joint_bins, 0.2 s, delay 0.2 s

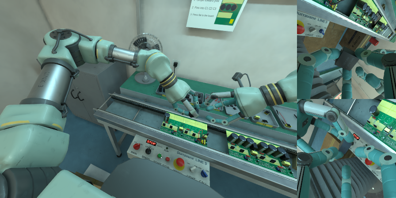R joints 106 50 -98 115 -69 57 -52, 442 -35 366, 0 71 -70, 1 -70 -71, 35, tips 0 -25 147, 22 13 146, -22 13 146. L joints 110 35 -107 114 -72 43 26, 443 12 335, 0 -71 -70, 87 -35 35, 31, tips 0 25 146, 19 -10 146, -21 -11 146. Torso joints 357. Base. Head 22 42. Camera 103 74 671, 69 26 -68, 38 -93 3

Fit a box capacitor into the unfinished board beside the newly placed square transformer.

126 125 127 128 125 123 132 62 128 128 128 128 128 128 128 128 128 128 128 128 128 128 128 129 29 128 128 128 128 128 128 128 128 128 128 128 128 128 128 128
